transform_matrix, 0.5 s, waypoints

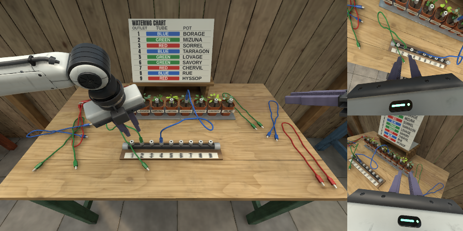R 514 -379 287, 70 45 -56, 54 -84 0, 24. L 451 136 204, 24 -3 -97, 45 -88 14, 24. Base. Head 0 45. Camera 151 0 575, 70 0 -71, 0 -100 0
right matrix: 0.468 0.541 0.698 0.514 0.304 -0.841 0.448 -0.379 0.830 0.002 -0.558 0.287; gripper: 0.024
left matrix: 0.860 0.447 0.244 0.451 0.468 -0.883 -0.032 0.136 0.201 0.142 -0.969 0.204; gripper: 0.024
base: 0.000 0.000 0.000
head: 0.001 0.792

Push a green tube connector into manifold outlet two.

right matrix: 0.469 0.541 0.698 0.514 0.304 -0.841 0.448 -0.379 0.829 0.003 -0.559 0.287
left matrix: 0.729 0.627 -0.277 0.458 0.571 -0.779 -0.261 0.146 -0.379 0.032 -0.925 0.115; gripper: 0.062
